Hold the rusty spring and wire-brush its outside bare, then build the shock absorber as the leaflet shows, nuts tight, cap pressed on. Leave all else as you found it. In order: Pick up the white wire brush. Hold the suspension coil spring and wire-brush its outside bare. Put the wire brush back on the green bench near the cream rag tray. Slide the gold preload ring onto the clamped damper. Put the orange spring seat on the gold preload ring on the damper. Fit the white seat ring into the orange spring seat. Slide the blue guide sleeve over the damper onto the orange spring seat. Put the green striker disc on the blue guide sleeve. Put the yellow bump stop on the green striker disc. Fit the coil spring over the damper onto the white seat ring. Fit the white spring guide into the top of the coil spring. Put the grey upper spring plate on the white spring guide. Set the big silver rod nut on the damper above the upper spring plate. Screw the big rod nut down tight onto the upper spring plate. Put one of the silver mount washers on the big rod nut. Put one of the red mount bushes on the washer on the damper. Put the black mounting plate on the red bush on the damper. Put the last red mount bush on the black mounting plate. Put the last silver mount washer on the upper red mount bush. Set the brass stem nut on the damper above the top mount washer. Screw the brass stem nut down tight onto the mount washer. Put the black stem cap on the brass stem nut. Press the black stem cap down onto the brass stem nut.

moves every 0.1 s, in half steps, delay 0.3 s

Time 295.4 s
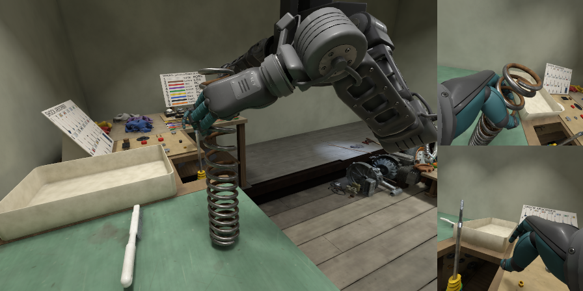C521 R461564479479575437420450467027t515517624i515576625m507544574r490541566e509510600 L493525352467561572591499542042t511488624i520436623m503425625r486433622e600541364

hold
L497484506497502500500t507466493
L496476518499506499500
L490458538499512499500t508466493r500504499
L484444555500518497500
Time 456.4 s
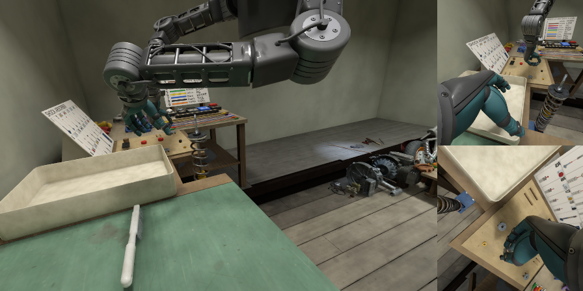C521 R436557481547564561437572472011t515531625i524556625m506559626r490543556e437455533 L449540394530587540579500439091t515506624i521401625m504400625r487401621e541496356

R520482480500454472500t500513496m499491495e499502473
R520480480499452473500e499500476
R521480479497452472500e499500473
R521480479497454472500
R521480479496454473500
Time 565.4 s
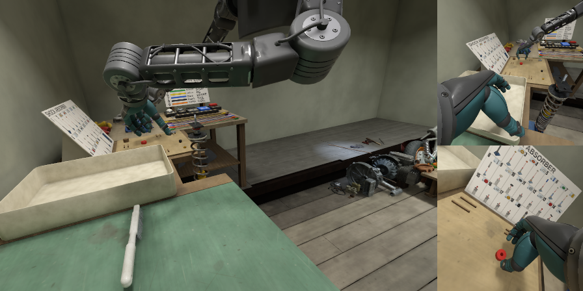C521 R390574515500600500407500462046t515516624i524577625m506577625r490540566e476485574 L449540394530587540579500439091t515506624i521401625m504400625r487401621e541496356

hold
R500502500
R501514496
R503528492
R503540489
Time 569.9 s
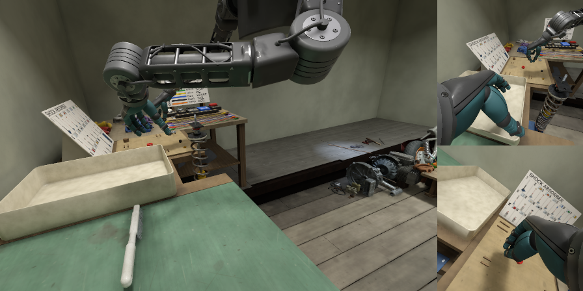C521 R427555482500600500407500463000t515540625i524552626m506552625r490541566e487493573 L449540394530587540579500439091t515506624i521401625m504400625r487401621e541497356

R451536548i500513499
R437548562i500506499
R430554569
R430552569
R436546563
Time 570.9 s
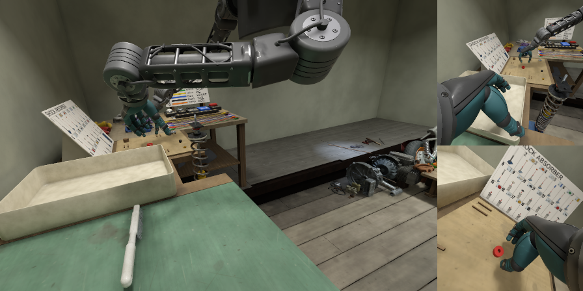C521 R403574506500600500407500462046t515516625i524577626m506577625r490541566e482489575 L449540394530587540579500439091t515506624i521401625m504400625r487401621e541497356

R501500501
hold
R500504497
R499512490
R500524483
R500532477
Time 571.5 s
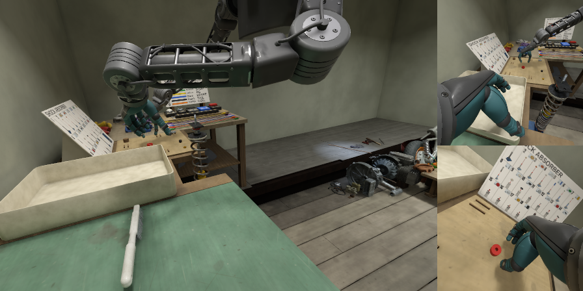C521 R402575507500600500407500462046t515516625i524577626m506577625r490541566e482489575 L449540394530587540579500439091t515506624i521401625m504400625r487401621e541497356

R500536480
R499534487
R500528494
R500522500
R501514501
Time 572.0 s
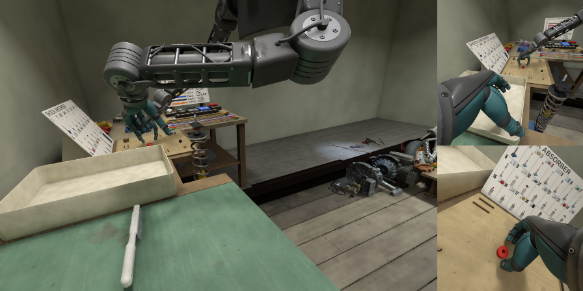C521 R402582502500600500407500462046t515516625i524577626m506577625r490541566e482495568 L449540394530587540579500439091t515506624i521401625m504400625r487401621e541497356

R500506500
hold
Rt500504500i500497500m500497500
Rt500507500i500494500m500495500
Rm500495500
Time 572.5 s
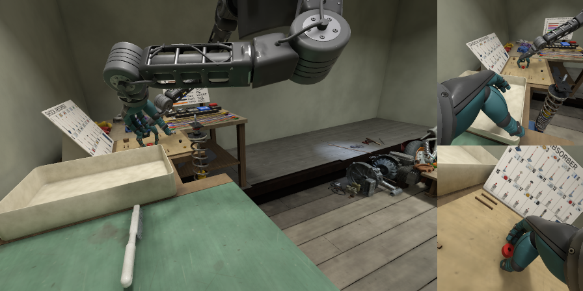C521 R402587502500600500407500462046t515516625i524577626m506577625r490541566e483496567 L449540394530587540579500439091t515506624i521401625m504400625r487401621e541497356

Rt500505500i500494500m500495500
Rt500504500i500494500m500495500
Rt500504500i500494500m500495500
Rt500504500i500494500m500495500
Rt500505500i500494500m500495500
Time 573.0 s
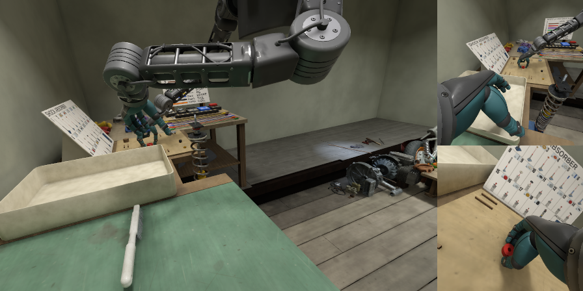C521 R402586502500600500407500462030t515524625i524569626m506570625r490541566e483496567 L449540394530587540579500439091t515506624i521401625m504400625r487401621e541497356

Rt499500500i500499500m500495500
Rt500502499i499497499m500499499
Rt501509498i499495499m500498499r500500499
Rt501514497i499494498m500496498r500500497
hold
R500494500i499493498m500495498r500500497
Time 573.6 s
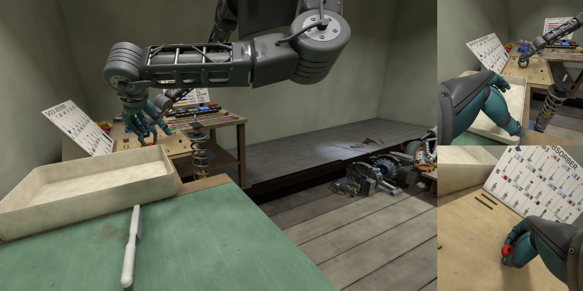C521 R402586502500600500407500462024t515525625i524564626m506565625r490541566e483496567 L449540394530587540579500439091t515506624i521401625m504400625r487401621e541497356

R500486500r500500497e496490510
R500474500e493484515
R500464500r500500497
R500466500t502512497
R500474500r500501497
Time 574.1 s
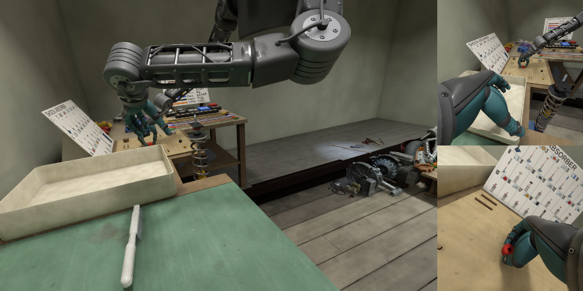C521 R402585502500600500407500463022t515527625i524564626m507565625r490541561e482494569 L449540394530587540579500439091t515506624i521401625m504400625r487401621e541497356

R500486500t502513497i499492498m499495498
hold
Rr500501498
Rm500495498
R500498500t501514496
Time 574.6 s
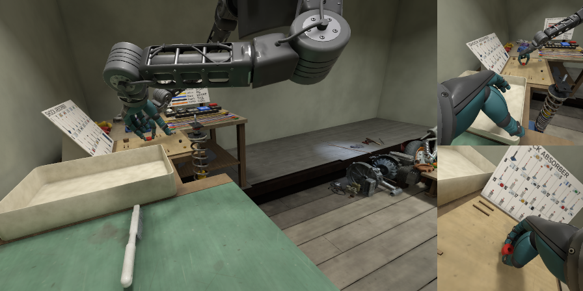C521 R402578502500600500407500462022t515527625i524564626m506565625r490541557e481492571 L449540394530587540579500439091t515506624i521401625m504400625r487401621e541497356

R506494494i498491497r500501500
R516488487m500494498
R534478472t502514496
R551466455t502515496
R566458444
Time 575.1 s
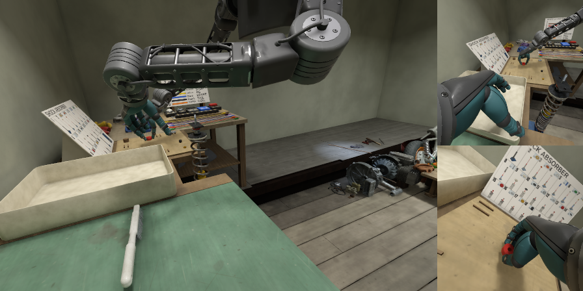C521 R403577501500600500407500463021t515527624i524564626m506564625r490543556e482492572 L449540394530587540579500439091t515506624i521401625m504400625r487401621e541497356

R570452440
R570452440
R570452440
R573452440
R573452440e511518483
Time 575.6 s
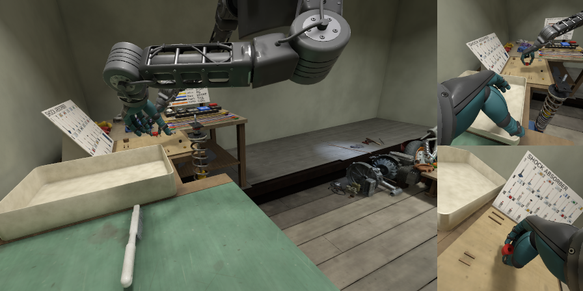C521 R416568490500600500407500463021t515527624i524564626m506564625r490543556e487494573 L449540394530587540579500439091t515506624i521401625m504400625r487401621e541497356

R570452440
R570452440
R573452440
R573452440
R570452440
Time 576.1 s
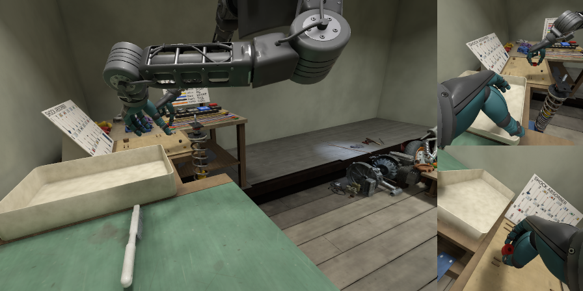C521 R437553472500600500407500463021t515527624i524564626m506564625r490543556e492501566 L449540394530587540579500439091t515506624i521401625m504400625r487401621e541496356

R570452440
R571452439500498500500e509532438
R571452439e509530432
R566458444e513528431
R561468448e515522435
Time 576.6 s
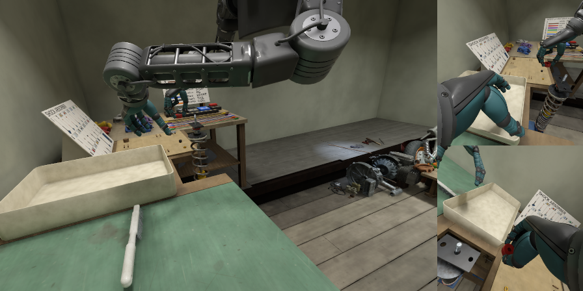C521 R457540455500600500407500463021t515527624i524564626m506564625r490543556e496510552 L449540394530587540579500439091t515506624i521401625m504400625r487401621e541496356

R543490464
R523512480
R509518494
hold
hold
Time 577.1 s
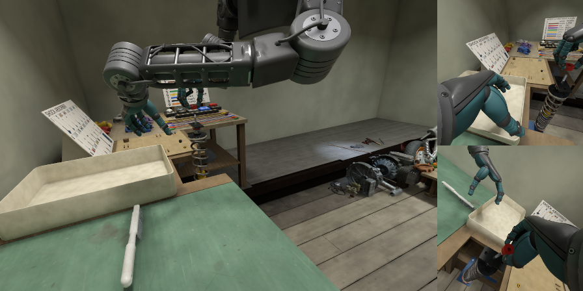C521 R472532442500600500407500462021t515527624i524564626m506564625r490543556e499515538 L449540394530587540579500439091t515506624i521401625m504400625r487401621e541496356

hold
R499508501
R499514501
R497516500
R497514500
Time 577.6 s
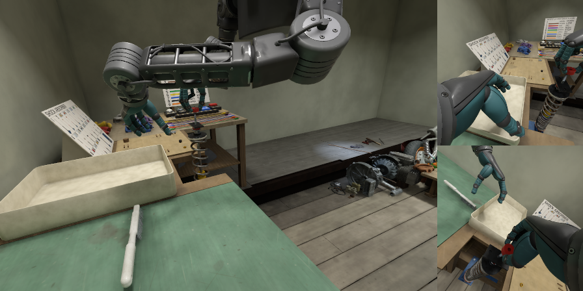C521 R473534442500600500407500462021t515527624i524564626m506564625r490543556e499515539 L449540394530587540579500439091t515506624i521401625m504400625r487401621e541496356

R500510500
Rt503516496i498490497m500495499
R500500500
hold
hold
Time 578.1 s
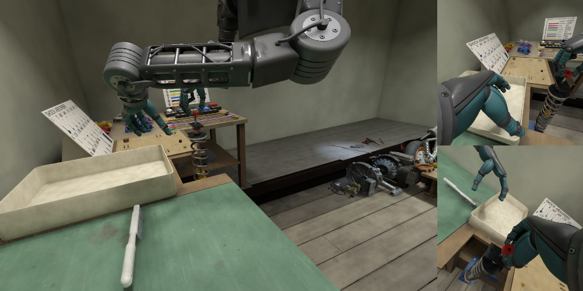C521 R472538442500600500407500462021t515527624i524564626m506564625r490543556e500515540 L449540394530587540579500439091t515506624i521401625m504400625r487401621e541496356

hold
R500510500
R500522500
R501530501
R500534500
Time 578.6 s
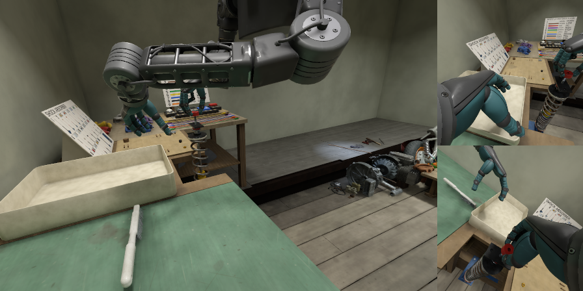C521 R472538442500600500407500462021t515527624i524564626m506564625r490543556e500515540 L449540394530587540579500439091t515506624i521401625m504400625r487401621e541496356

R500530500
R501520499
R500510500
hold
R500500500
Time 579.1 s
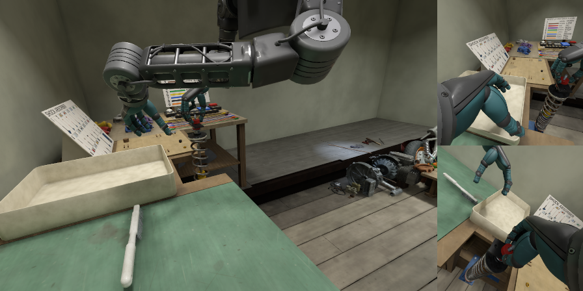C521 R472546442500600500407500462021t515527624i524564626m506564625r490543556e501514542 L449540394530587540579500439091t515506624i521401625m504400625r487401621e541496356

hold
Rt501512497i499493498m500496498
Rt500504499i500497499m500499499
Rt500499500i500501500m500501500
Rt500497500i500503500m500503500
Rt500495500i499505500m500505500
Rt500490500i500512500m500512500r500498504
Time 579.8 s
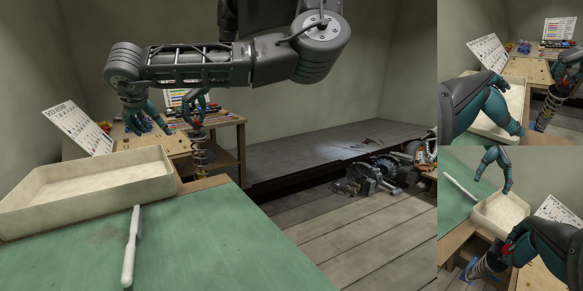C521 R472546442500600500407500462023t515526624i524564626m506564625r490543556e502514542 L449540394530587540579500439091t515506624i521401625m504400625r487401621e541496356

Rt500493500m500509500r500499505
Rt500497500i500506500r500499505
Rm500501500r500499505
Ri500499500r500499505
R500498500r500499504
